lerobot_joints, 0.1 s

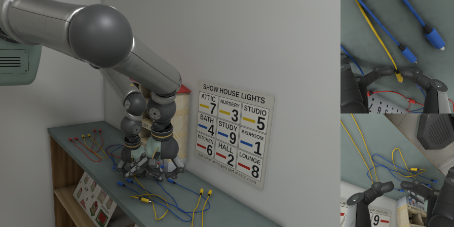R joints 70 80 -95 119 -55 -11 -16, 415 -345 131, 17 20 -97, -76 65 1, 12, tips 0 -16 129, 23 101 130, 0 14 131, -23 101 131. L joints 71 -16 -120 64 -70 -16 144, 450 -67 1, 16 20 -97, -86 52 -3, 12, tips 0 16 128, 23 -102 130, 0 -14 131, -23 -102 129. Torso joints 874. Base. Camera -3 -1067 542, 50 83 -25, 86 -51 4
{"right_j1.pos": 69.7, "right_j2.pos": 79.6, "right_j3.pos": -95.0, "right_j4.pos": 119.3, "right_j5.pos": -54.5, "right_j6.pos": -11.4, "right_j7.pos": -15.5, "right_grip.pos": 9, "right_thumb_x.pos": 0.0, "right_thumb_y.pos": -15.8, "right_thumb_z.pos": 128.6, "right_index_x.pos": 23.0, "right_index_y.pos": 101.5, "right_index_z.pos": 130.3, "right_middle_x.pos": 0.0, "right_middle_y.pos": 13.9, "right_middle_z.pos": 130.6, "right_ring_x.pos": -23.0, "right_ring_y.pos": 101.1, "right_ring_z.pos": 130.6, "left_j1.pos": 70.9, "left_j2.pos": -15.8, "left_j3.pos": -120.2, "left_j4.pos": 63.5, "left_j5.pos": -70.4, "left_j6.pos": -16.3, "left_j7.pos": 143.8, "left_grip.pos": 9, "left_thumb_x.pos": 0.0, "left_thumb_y.pos": 15.5, "left_thumb_z.pos": 128.5, "left_index_x.pos": 23.0, "left_index_y.pos": -101.5, "left_index_z.pos": 130.1, "left_middle_x.pos": 0.0, "left_middle_y.pos": -13.8, "left_middle_z.pos": 130.8, "left_ring_x.pos": -23.0, "left_ring_y.pos": -102.3, "left_ring_z.pos": 129.1, "t1.pos": 873.6, "forward.pos": 0.0, "left.pos": 0.0, "turn_left.pos": 0.0}

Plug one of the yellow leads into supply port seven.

{"right_j1.pos": 69.6, "right_j2.pos": 79.6, "right_j3.pos": -95.0, "right_j4.pos": 119.2, "right_j5.pos": -54.5, "right_j6.pos": -11.4, "right_j7.pos": -15.5, "right_grip.pos": 10, "right_thumb_x.pos": 0.0, "right_thumb_y.pos": -15.9, "right_thumb_z.pos": 128.6, "right_index_x.pos": 23.0, "right_index_y.pos": 102.4, "right_index_z.pos": 129.5, "right_middle_x.pos": 0.0, "right_middle_y.pos": 14.0, "right_middle_z.pos": 130.5, "right_ring_x.pos": -23.0, "right_ring_y.pos": 102.4, "right_ring_z.pos": 129.6, "left_j1.pos": 70.6, "left_j2.pos": -16.1, "left_j3.pos": -120.4, "left_j4.pos": 62.8, "left_j5.pos": -70.4, "left_j6.pos": -16.0, "left_j7.pos": 143.4, "left_grip.pos": 6, "left_thumb_x.pos": 0.0, "left_thumb_y.pos": 13.0, "left_thumb_z.pos": 129.5, "left_index_x.pos": 23.0, "left_index_y.pos": -102.9, "left_index_z.pos": 128.8, "left_middle_x.pos": 0.0, "left_middle_y.pos": -10.3, "left_middle_z.pos": 130.8, "left_ring_x.pos": -23.0, "left_ring_y.pos": -102.3, "left_ring_z.pos": 129.0, "t1.pos": 873.3, "forward.pos": 0.0, "left.pos": 0.0, "turn_left.pos": 0.0}
